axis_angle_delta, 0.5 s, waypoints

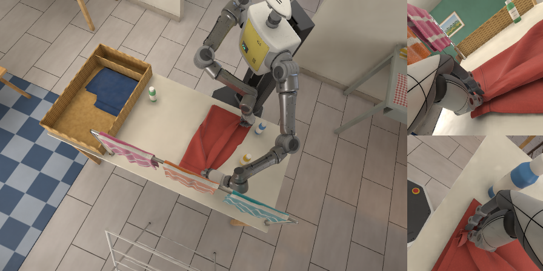R 267 286 828, 22 -31 -93, -55 75 -38, 0, tips 18 48 132, 28 60 135, 6 59 135, -11 55 131. L 634 497 830, 27 -30 -91, -62 68 -41, 0, tips 18 -48 133, 26 -60 136, 7 -59 136, -11 -52 131. Base. Camera 897 669 2218, -24 -26 -93, -89 45 10

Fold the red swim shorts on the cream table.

right position: 0.0 0.0 0.0; rotation: -0.06 0.99 0.14 0.3; thumb: 0.3 2.4 -1.2; index: -0.6 -1.6 -0.7; middle: 0.0 -0.9 -0.4; ring: 0.0 0.1 0.0
left position: -0.2 0.2 -0.1; rotation: 0.74 0.66 0.11 0.3; thumb: 0.3 -2.7 -1.4; index: -0.5 2.2 -0.9; middle: -0.1 1.0 -0.4; ring: 0.0 -0.1 0.0
base: 0.1 0.0 0.0
